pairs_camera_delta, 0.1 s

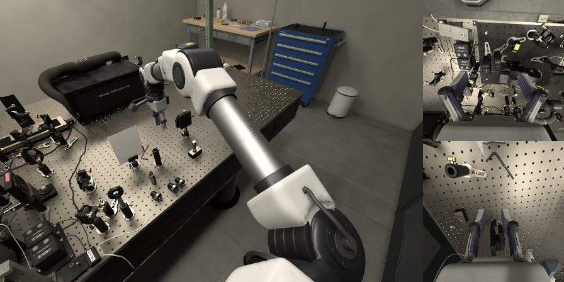R -217 -71 806, -4 73 68, -68 -52 52, 32. L -542 226 307, 0 75 67, -68 49 -55, 96. Camera 1527, 0 -74 -67

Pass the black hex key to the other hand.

R: position x=-36 y=+22 z=+24 rotation rx=+2.0 ry=-14.7 rz=-10.5 grip=-8 | L: position x=+0 y=+0 z=+0 rotation rx=+0.1 ry=+0.0 rz=+0.0
